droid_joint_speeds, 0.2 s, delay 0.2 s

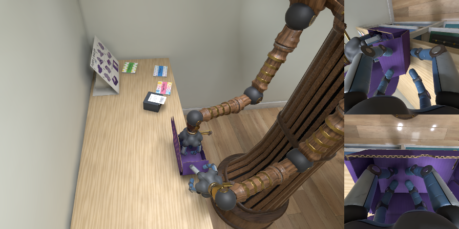R joints -31 11 10 87 -2 -97 -25, 584 -32 21, 1 0 -100, 69 72 1, 34, tips 0 -27 179, 27 0 179, 0 27 179, -27 0 179. L joints -5 4 23 92 47 -102 -58, 578 167 91, 10 -74 -66, -63 47 -62, 73, tips 0 46 179, 46 0 179, 0 -46 179, -46 0 179. Torso joints 561. Base. Camera 846 663 1107, -14 -67 -73, -99 16 5

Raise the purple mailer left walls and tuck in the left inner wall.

[0.00, 0.00, 0.00, 0.00, 0.00, 0.00, 0.00, 0.80, 0.000, 0.000, 0.000, 0.000, 0.000, 0.000, 0.000, 0.000, 0.000, 0.000, 0.000, 0.000, -0.09, 0.02, -0.08, -0.05, -0.01, 0.08, 0.17, 0.62, 0.000, 0.000, 0.000, 0.008, -0.004, -0.001, 0.000, 0.000, 0.000, 0.000, 0.000, 0.000, 0.000, 0.000, 0.000, 0.00]
